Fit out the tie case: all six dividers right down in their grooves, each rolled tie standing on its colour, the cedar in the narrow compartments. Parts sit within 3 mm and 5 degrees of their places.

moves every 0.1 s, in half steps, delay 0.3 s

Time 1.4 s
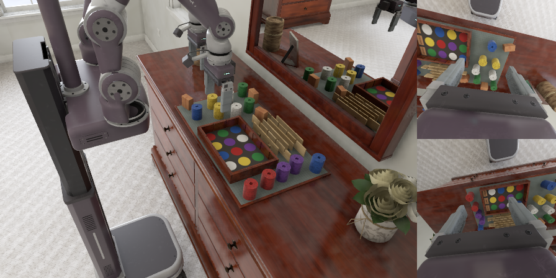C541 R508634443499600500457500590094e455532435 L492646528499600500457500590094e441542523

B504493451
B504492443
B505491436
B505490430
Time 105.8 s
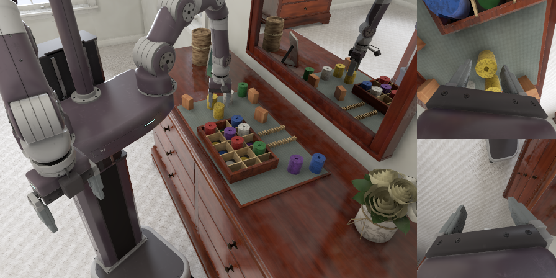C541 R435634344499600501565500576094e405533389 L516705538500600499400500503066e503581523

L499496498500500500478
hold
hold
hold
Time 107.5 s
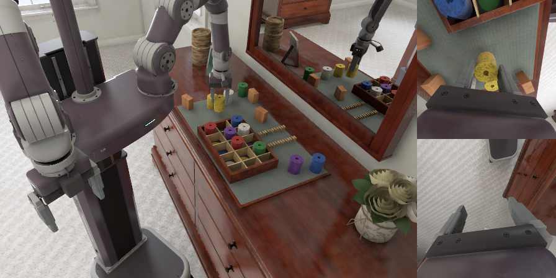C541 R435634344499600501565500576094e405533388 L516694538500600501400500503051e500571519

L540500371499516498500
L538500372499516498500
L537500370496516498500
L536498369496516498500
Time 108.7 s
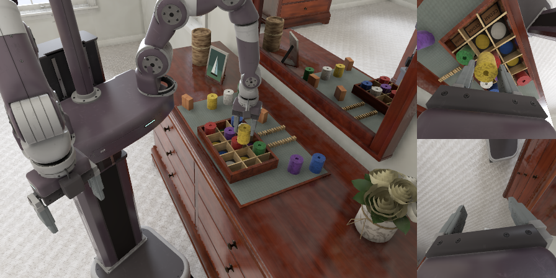C541 R435634344499600501565500576094e405533389 L536686469499600501406499533051e515562469

hold
hold
hold
L497514499
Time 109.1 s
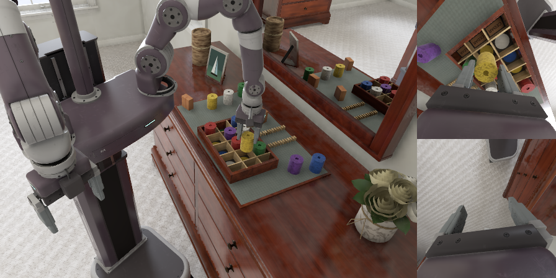C541 R435634344499600501565500576094e405533389 L538688463500600500406499534051e517565466

L496530501
L497548502
L498558501
L498558501
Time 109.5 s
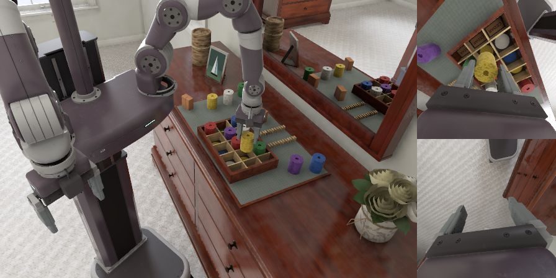C541 R435634344499600501565500576094e405533389 L537689463500600500406499534051e517565466

L498548501
L497532499
L497516499
L498504501
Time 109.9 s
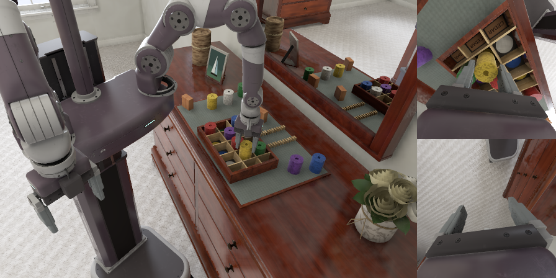C541 R435634344499600501565500576094e405533389 L537701463499600500406499535051e523575465

L498500501499502498510
L498500501500500500504
hold
hold
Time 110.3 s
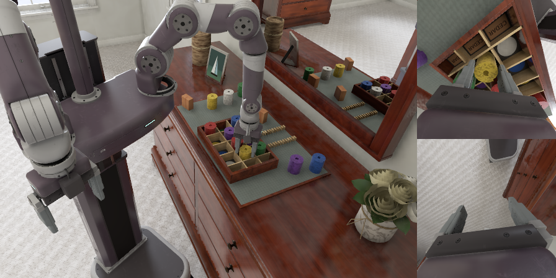C541 R435634344499600501565500576094e405533389 L537705463500600500406500535051e525580465

hold
hold
hold
hold
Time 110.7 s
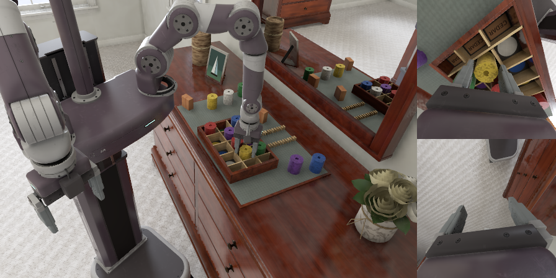C541 R435634344499600501565500576094e405533389 L538706463500600500406500535055e525580465

L498454501
L506416498
L545426491502504499500
L590462482502506499500
L621486475500508500500
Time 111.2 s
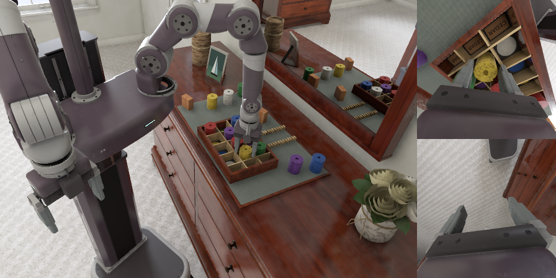C541 R435634344499600501565500576094e405533389 L538703463499600500406499535055e524577465

L632496472498508501503
L633498474498508501500
L625500477499508498506
L603508480499506498500
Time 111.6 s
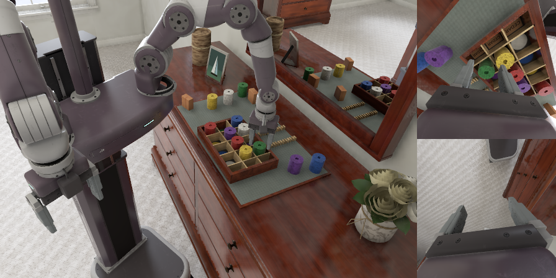C541 R434634344500600501565500576094e405533389 L553693460500600501407500538055e524573464

L575518485499504498504
L544528489
L519532496
L504520499
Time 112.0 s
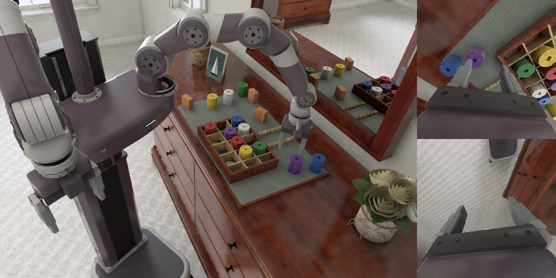C541 R435634344499600501565500576094e405533389 L579694455498600500410499543063e532586462

hold
hold
hold
L497498499
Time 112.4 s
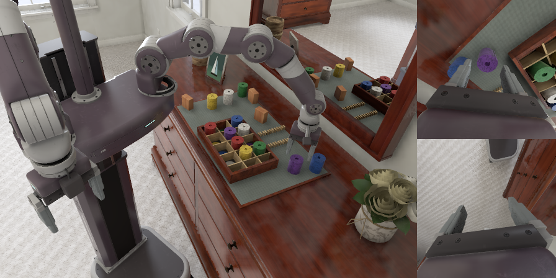C541 R435634344499600501565500576094e405533389 L585699454499600500410499544067e536595461

hold
hold
L497514499
L497530499
L497538499
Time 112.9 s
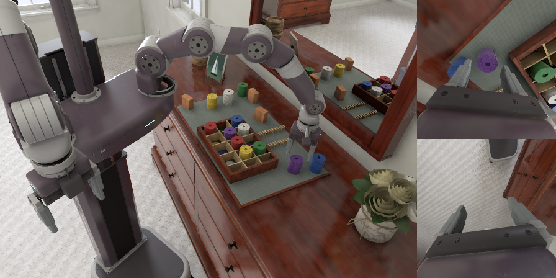C541 R435634344499600501565500576094e405533389 L585699454499600500410499543067e535595461

L497534499
L497520499
hold
hold
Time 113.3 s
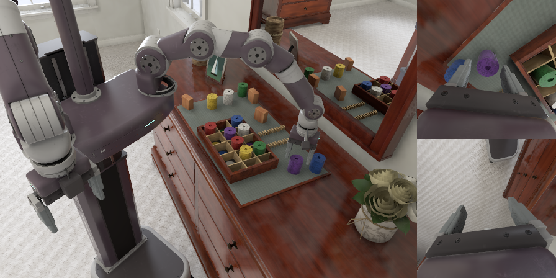C541 R435634344499600501565500576094e405533389 L585705453499600500410499543067e536599461

L496498501502502499478
hold
hold
hold
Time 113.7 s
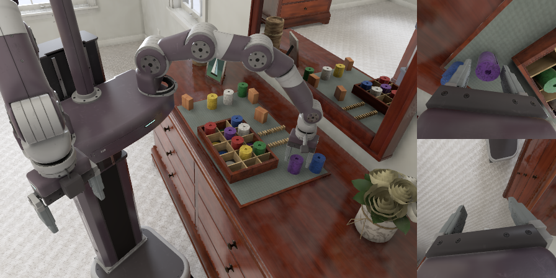C541 R435634344499600501565500576094e405533389 L585708453499600500410499543067e537601461

hold
L498496501499500498493
hold
hold
hold
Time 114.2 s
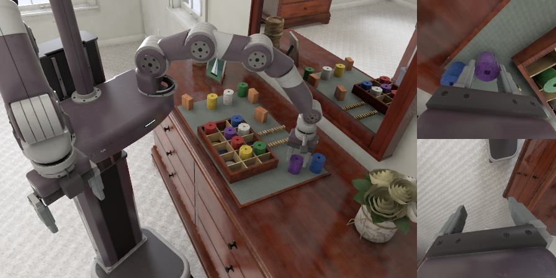C541 R435634344499600501565500576094e405533389 L585708453500600500410499544050e537601461

hold
L497482499
L497460499
L497426499
L491402504
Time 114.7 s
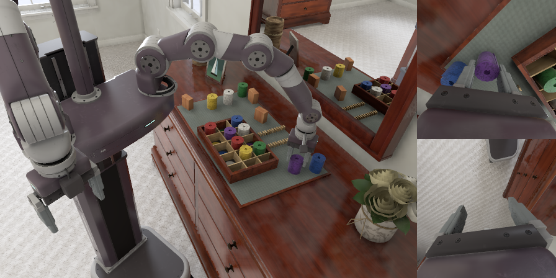C541 R435634344499600501565500576094e405533389 L585708454500600500410500544050e536601461

L465406524501498502500
L435430547499494503500
L410464567499494503500
L397486576501494502500
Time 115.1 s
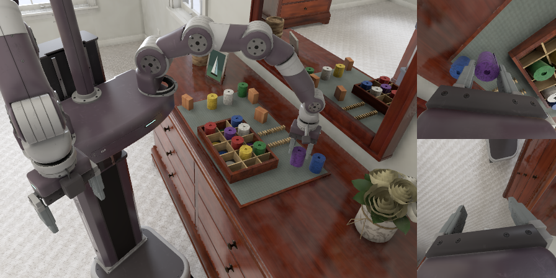C541 R435634344499600501565500576094e405533389 L585695454501600500410501544050e534590461

L393498581501492502500
L395500580501492502500
L402502573501492502500
L412504563501494502500
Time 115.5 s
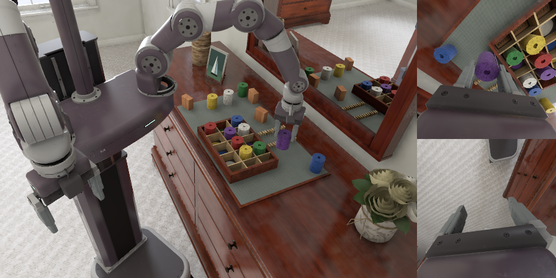C541 R435634344499600501565500576094e405533389 L569685466501600500409501541050e526573468

L439510545501496502500
L465516527
L484514511
hold
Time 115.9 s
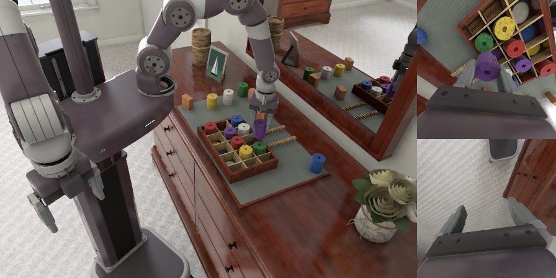C541 R435634344499600501565500576094e405533388 L550686481501600500407501536050e519566478

hold
hold
hold
L496498501
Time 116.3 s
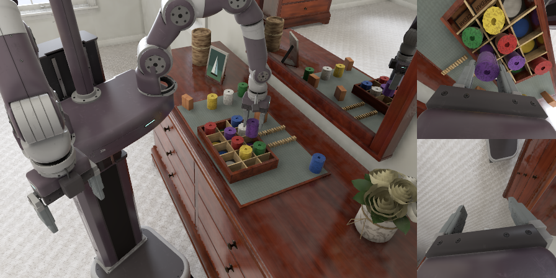C541 R435634344499600501565500576094e405533389 L546689484500600500406500535050e518567480

L497500499
L497512499
L497528499
L497546499
L499558498
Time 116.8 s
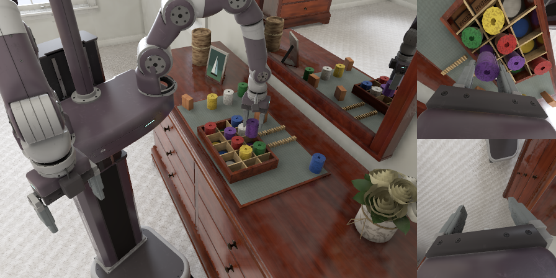C541 R435634344499600501565500576094e405533389 L545689484500600500406500535050e519567480

L500556500
L498548501
L497532499
L497518499
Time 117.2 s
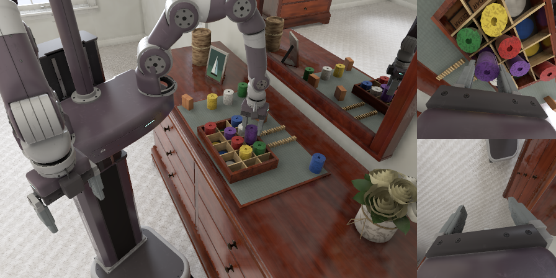C541 R435634344499600501565500576094e405533389 L545698484500600500406500535050e523575481

hold
L496500501500500500510
L496500501500500500506
hold
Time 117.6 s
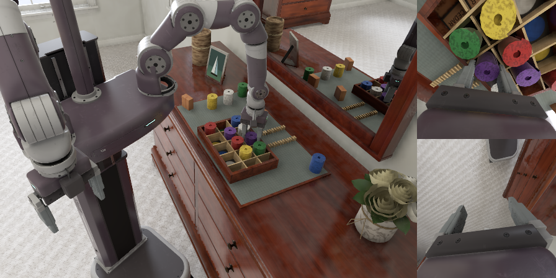C541 R435634344499600501565500576094e405533389 L546706484500600500406500535050e526581481

hold
hold
hold
L497454499
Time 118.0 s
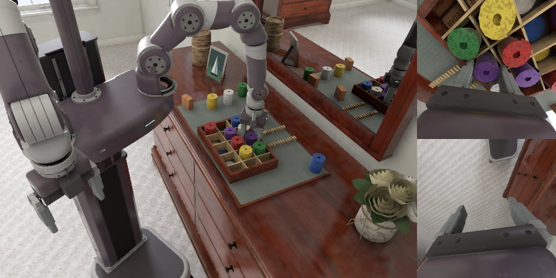C541 R435634344499600501565500576094e405533389 L545706484500600500406500535056e526582482

L495416506
L477426540502498499500
L455460579503494501500
L443486605501494502500
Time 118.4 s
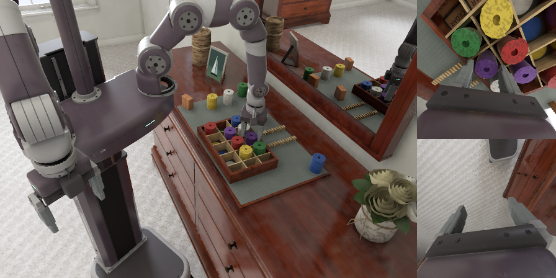C541 R435634344499600501565500576094e405533389 L546700484500600500406500535056e525579481

L439496612501494502503
L439500615501494502500
L439498612502494503507
L438498611502494503500
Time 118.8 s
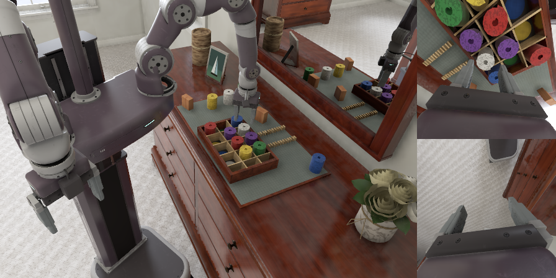C541 R435634344499600501565500576094e405533388 L537693500500600501405500532056e517569490

L438498611501494502504
L438498611501494502500
L438498611501494502500
L440498610500494500500
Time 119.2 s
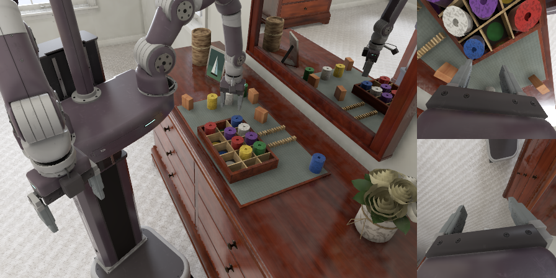C541 R435634344499600501565500576094e405533388 L525693523499600501404499528067e509570507

L442502606499494498500
L453512583500496500500
L467524557
L481530532503498501500
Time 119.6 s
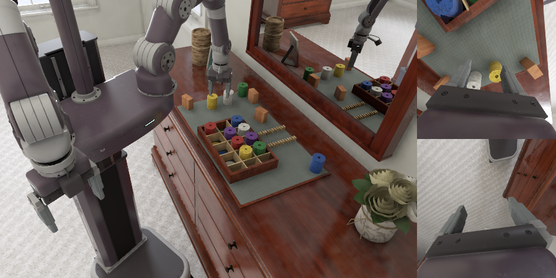C541 R435634344499600501565500576094e405533388 L514693546500600499403500524067e498572521

L490528514
L497516502
hold
L499500498500500500500
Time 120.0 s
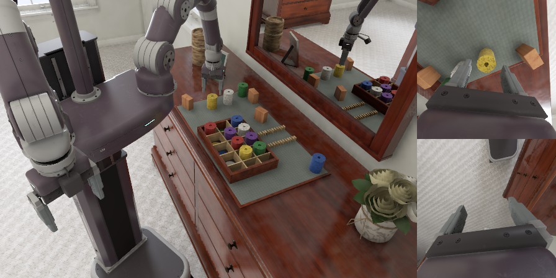C541 R434634344499600501565500576094e405533389 L508698557500600499402501522067e492578530

hold
L499498498
hold
hold
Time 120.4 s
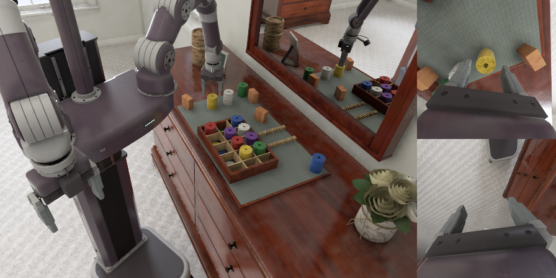C541 R435634344499600501565500576094e405533388 L508700557500600499402500522067e492580531

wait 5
L501514497
L501530497
L501538497
L499532498
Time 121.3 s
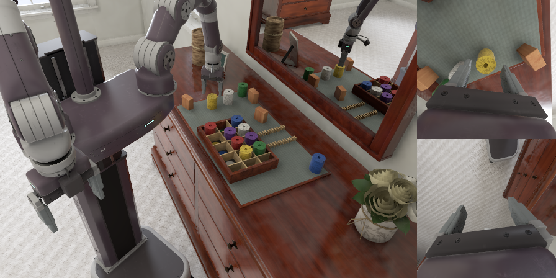C541 R435634344499600501565500576094e405533389 L508700557500600499402500522067e492580531

L499518498
L499506498
hold
L499498498500500500478
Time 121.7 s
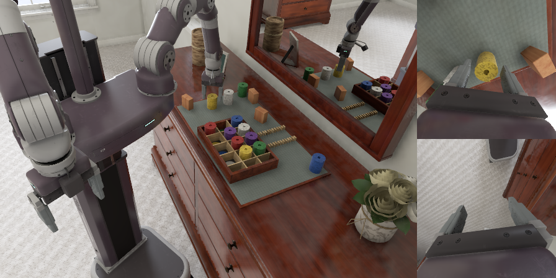C541 R435634344499600501565500576094e405533389 L508707557500600499402500522067e494586533

hold
hold
hold
hold
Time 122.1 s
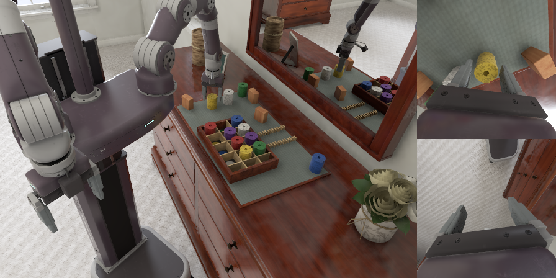C541 R434634344499600501565500576094e405533388 L508708557500600499402500522051e494587533

hold
L499482498502500499490
L499464498
L499432498
L499408491
L499406464498502501500
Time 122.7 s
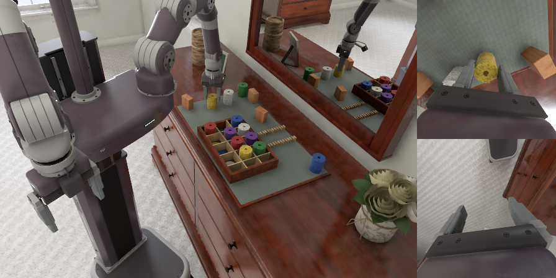C541 R435634344499600501565500576094e405533389 L508707557500600499402500522051e494586533

L501426431497504499500
L505458402497506499500
L506484382497506499500
L506496372497506499500
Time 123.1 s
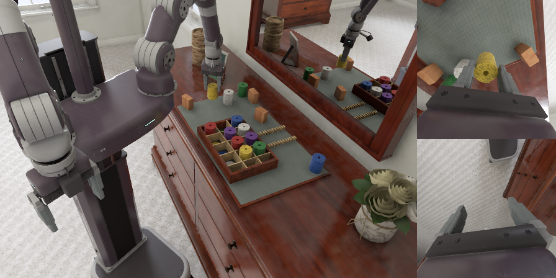C541 R434634344499600501565500576094e405533388 L508691554501600500403501523051e491572526

L505498370498506501500
L505500370499506503500e538482439
L503500371499508503500e537486433
Re503498501 L503498371500508500500e525492417
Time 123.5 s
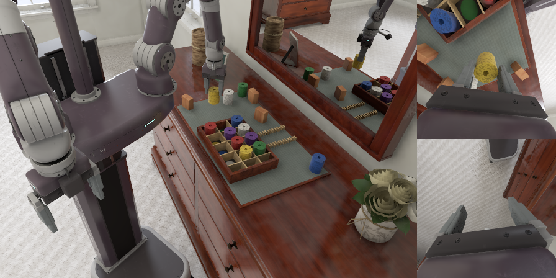C541 R435634344499600501565500576094e405533389 L509685532501600499404501527051e494563515

Re498500501 L505500373500506500500e508498402
L503500384500506500500e507500408
L502504401498506501500e517504425
Re500500500 L501512431e534508455
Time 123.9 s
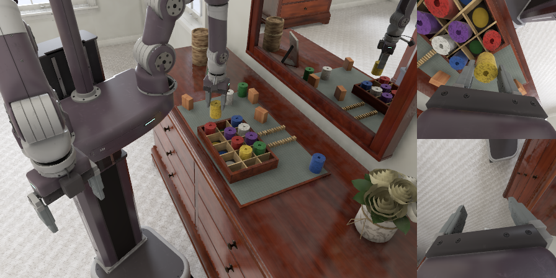C541 R435634344499600501565500576094e406532388 L510686506500600500405500531051e501559500

L503516462e530514477
L503512486
hold
hold
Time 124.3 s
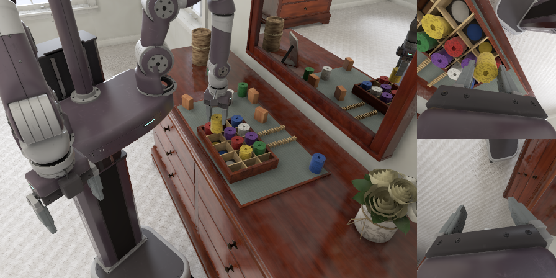C541 R434634343499600501565500576094e406532388 L510687486499600500406499535051e506560485

hold
hold
hold
hold
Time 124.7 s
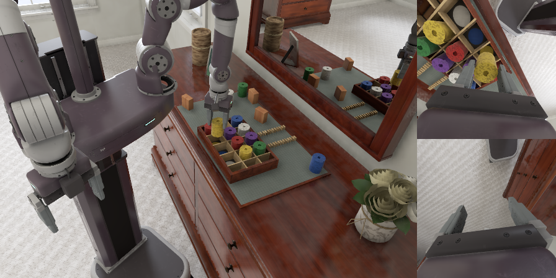C541 R435634344499600501565500576094e406532388 L511689485499600500406500535051e507562484

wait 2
L499500503
hold
L498498501
hold
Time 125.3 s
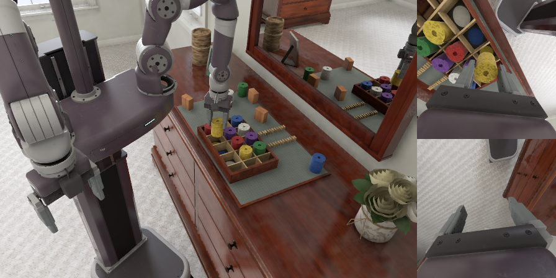C541 R435634344499600501565500576094e406532388 L511689485499600500406500535051e507562484

hold
L497514499
L497530499
L498546501
L498556501
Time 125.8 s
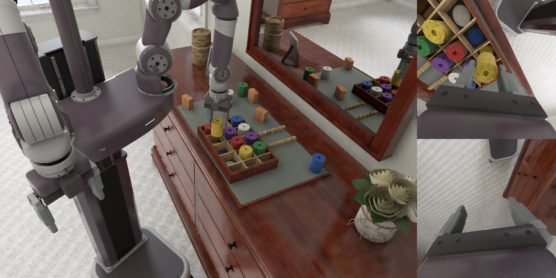C541 R435634344499600501565500576094e406532388 L511689485499600500406500535051e507562485

L498556501
L500548500
L500532500
L497516499
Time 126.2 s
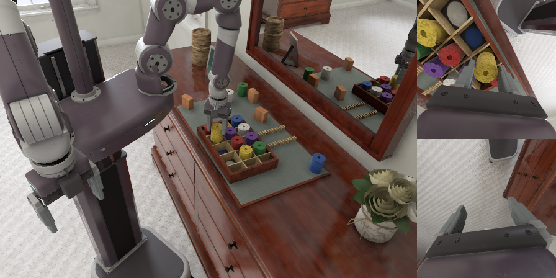C541 R435634344499600501565500576094e406532388 L511698485499600500406499535051e513571486

L497504499
L497500499499500498510
L497500499500500500504
hold
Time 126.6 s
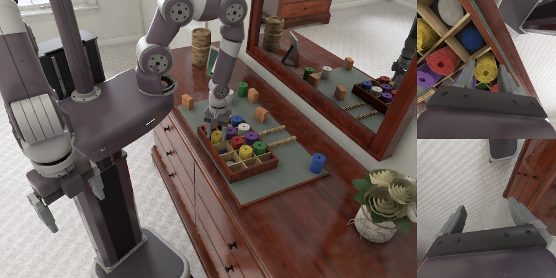C541 R435634344499600501565500576094e406532388 L511705485499600500406499535051e516579487

hold
hold
hold
hold
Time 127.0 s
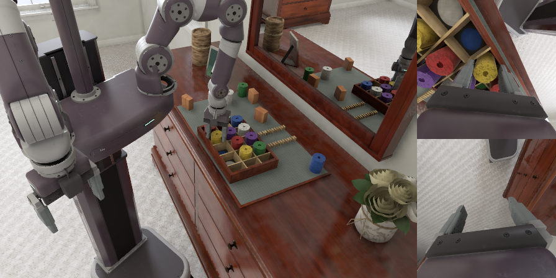C541 R435634344499600501565500576094e406532388 L511706485500600500406500535055e516579488

L500456500
L500418507
L509426545499496498500
L514462587497490499500
L520486617501486502500
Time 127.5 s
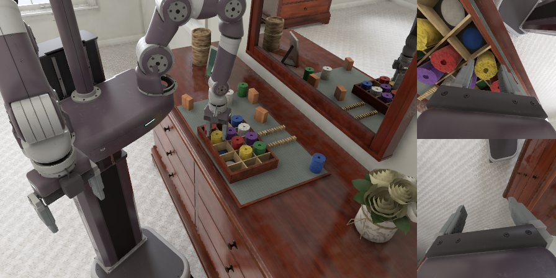C541 R435634344499600501565500576094e406532388 L511700485500600500406500535055e515576487

L524496629502486503504
Re500502500 L528498632504486502500e504502590
Re500504500 L526498630504486502504e500506585
Re498504501 L528494632503484501500e486510571
